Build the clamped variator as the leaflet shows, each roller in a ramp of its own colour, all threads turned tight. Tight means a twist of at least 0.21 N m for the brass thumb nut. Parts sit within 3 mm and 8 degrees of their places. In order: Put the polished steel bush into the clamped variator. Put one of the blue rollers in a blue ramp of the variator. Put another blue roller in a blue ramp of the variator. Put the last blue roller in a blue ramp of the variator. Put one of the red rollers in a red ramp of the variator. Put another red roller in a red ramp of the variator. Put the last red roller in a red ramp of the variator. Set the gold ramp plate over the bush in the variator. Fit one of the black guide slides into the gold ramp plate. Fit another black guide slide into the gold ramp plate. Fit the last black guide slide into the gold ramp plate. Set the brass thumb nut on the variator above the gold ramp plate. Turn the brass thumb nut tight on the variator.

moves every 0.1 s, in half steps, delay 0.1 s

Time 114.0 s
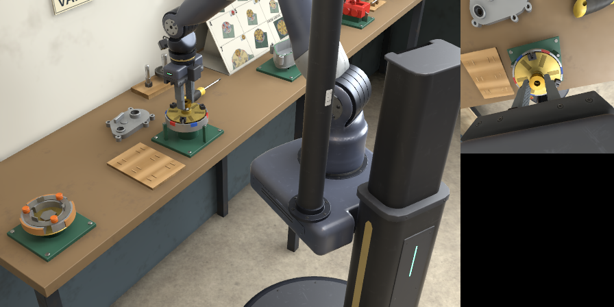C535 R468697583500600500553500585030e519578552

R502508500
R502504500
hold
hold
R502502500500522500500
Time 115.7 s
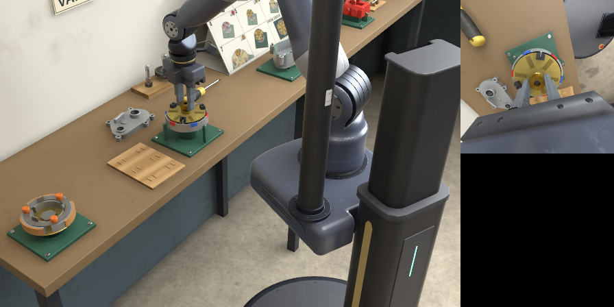C535 R468698583500600500569500428030e518579552

R502500500500594500500
R502500500500596500500
R502500500500594500500
R504500499498576500500
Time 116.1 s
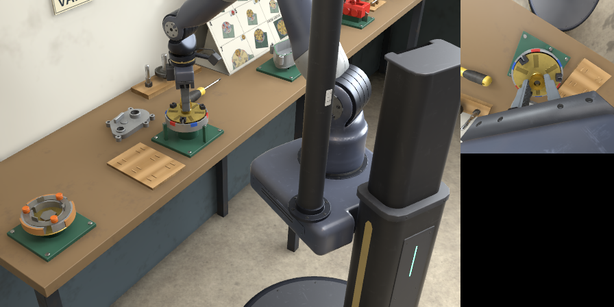C535 R468698583500600500495500400030e518579552

R504500499498540500500
hold
hold
R502500500500500500510
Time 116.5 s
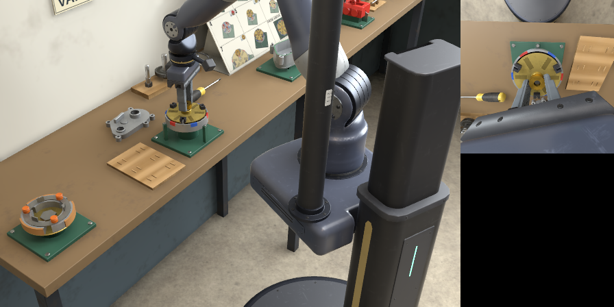C535 R468698583500600500469500405030e518579552

R502500500500500500509
R502500500
hold
R502498500498494500500
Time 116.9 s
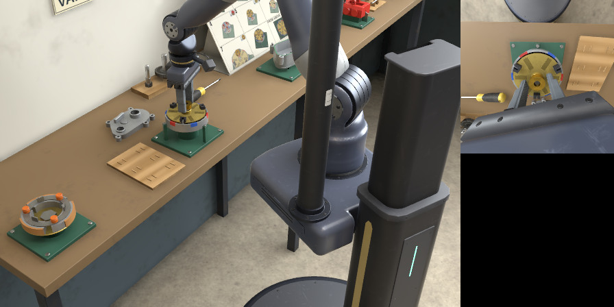C535 R468699583500600500469500405040e518579552

R502498500500458500500
R502498500500416500500
R502498500500394500500
R502500500500390500500
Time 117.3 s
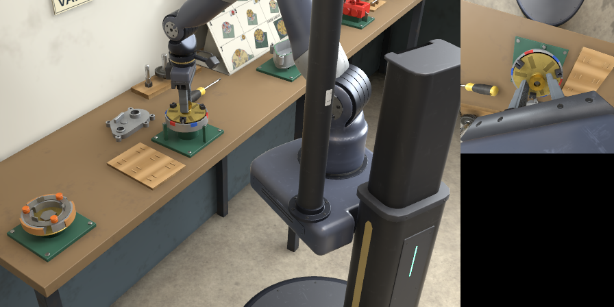C535 R468698583500600500510500400039e518579552

R502500500500388500500
R502498500500390500500
R502498500500388500500
R502498500498390500500
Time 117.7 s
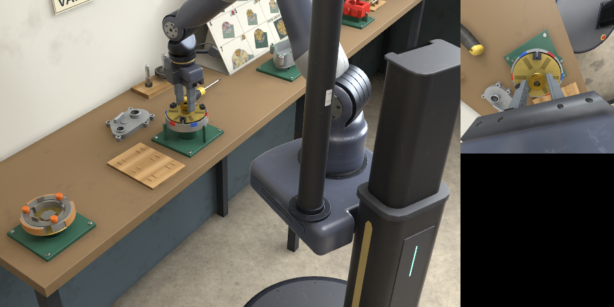C535 R468698583501600500580500440039e518579552

R502500500498392500500
R502500500500390502500
R502498500500392502500
R502498500500390500500
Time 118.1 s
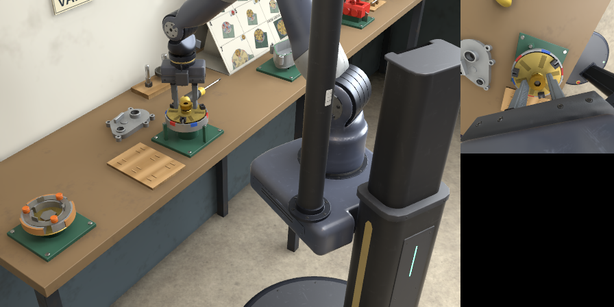C535 R468699583500600500598500518039e518579552

R502498502500392500500
R502500500500392500500
R502498500500390500500
R502498500500390500500
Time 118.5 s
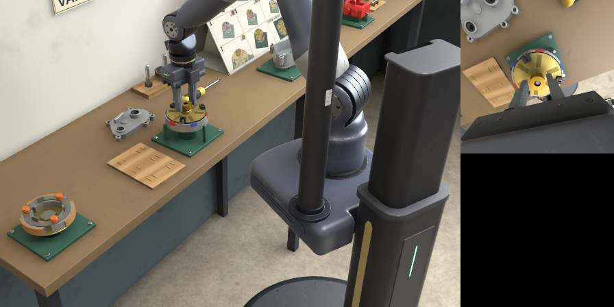C535 R468699583500600500554500584039e518579552

R502498500500392500500
R502500500500392500500
R502500500500392502500
R502498500500390502500
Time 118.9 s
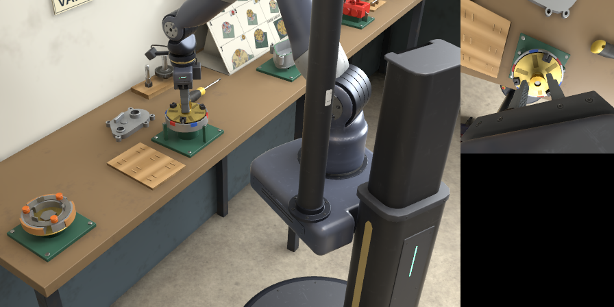C535 R468699583500600500475500597039e518579552

R502498502500392500500
R502498502500390500500
R502500500500390500500
R504500499500392500500
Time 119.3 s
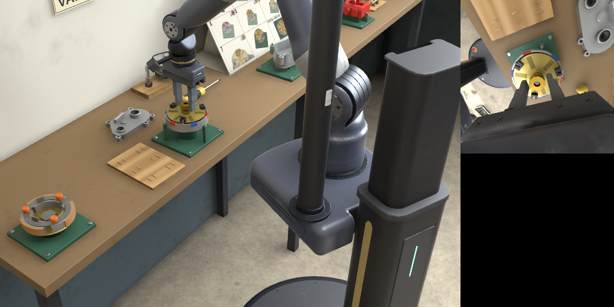C535 R468698583500600500412500547039e518579552

R502498500500392500500
R502498500500388500500
R502498500500390502500
R502500500500394502500
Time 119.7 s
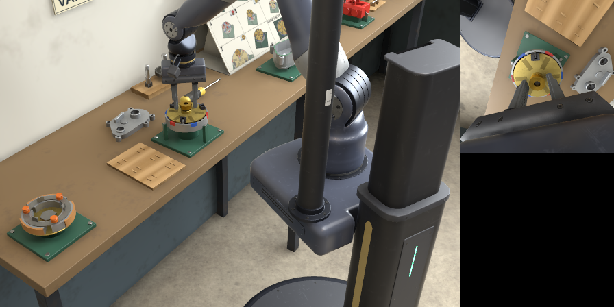C535 R468698583501600500405500468039e518579552

R502500500500432500500
R502498500500472500500
hold
hold
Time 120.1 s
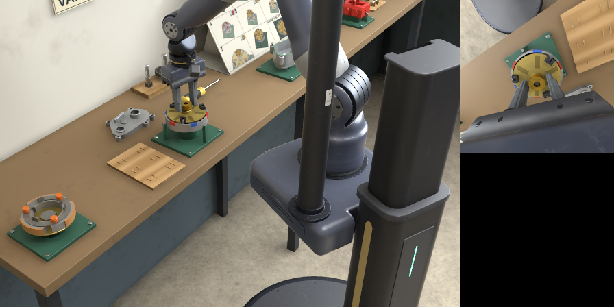C535 R468698583500600500426500432039e518579552

R502500500500502500461
hold
hold
hold
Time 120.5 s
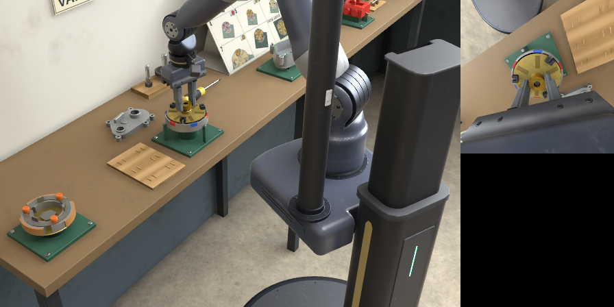C535 R468699583500600500426500433031e518579552

hold
hold
R502498500500546500500
R502498500500592500500
R502498500500608500500
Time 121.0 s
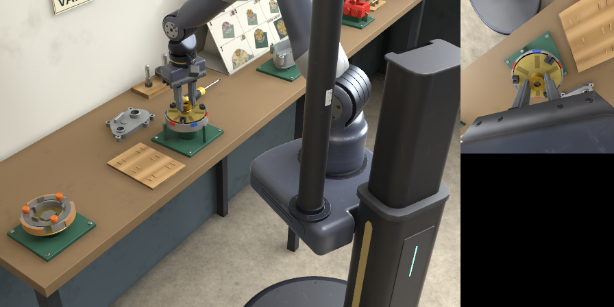C535 R468699583500600500413500452030e518579552

R502498500500610500500
R502498500500612500500
R502498500500610500500
R502498500500610500500
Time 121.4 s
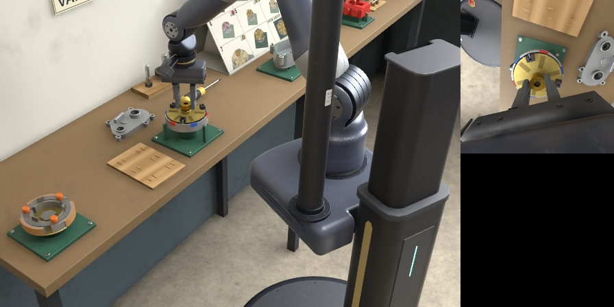C535 R468699583500600500402500521030e518579552

R502498500500608500500
R502498500500610500500
R502498500500612500500
R504498499500610500500
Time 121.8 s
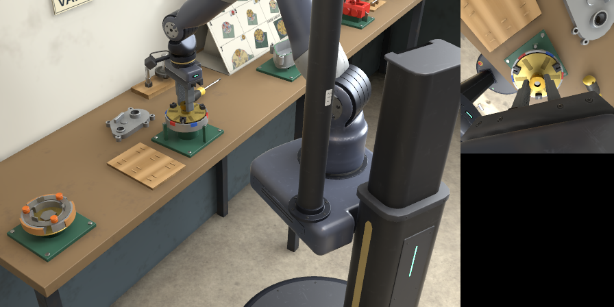C535 R468699583500600500448500586030e518579552

R504498499500608500500
R504498499500612500500
R504498499500608500500
R504498499500608500500
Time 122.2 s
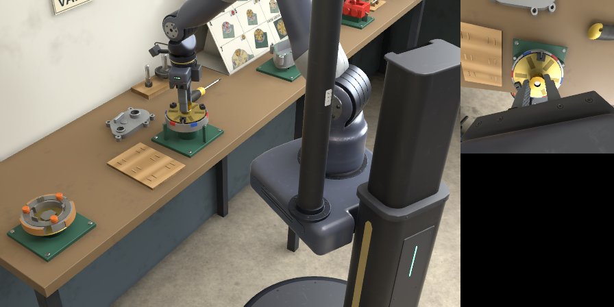C535 R468699583500600500537500593030e518579552

R503498497500612500500
R503498497500610500500
R503498497498610500500
R503498497498610500500
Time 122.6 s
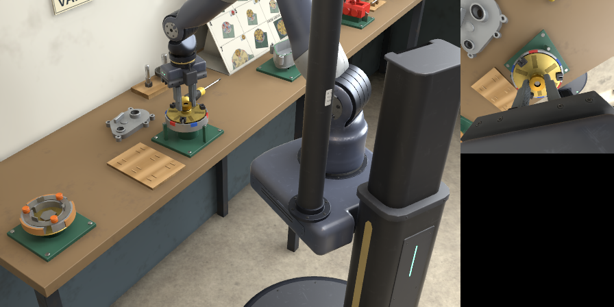C535 R468699584500600500594500535030e518579552

R502498498500610500500
R502498498500610500500
R502498498498610500500
R502498498498608500500
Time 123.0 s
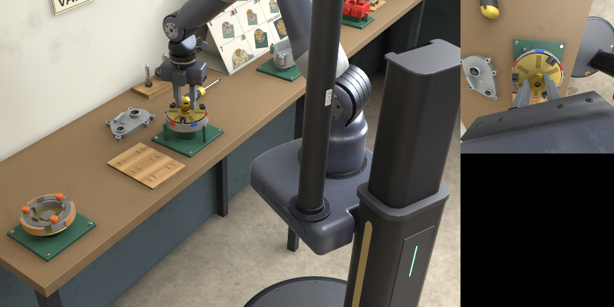C535 R468699584500600500589500455030e518579552

R502498498500608500500
R502498498500612500500
R502498498500610500500
R502498498500612500500
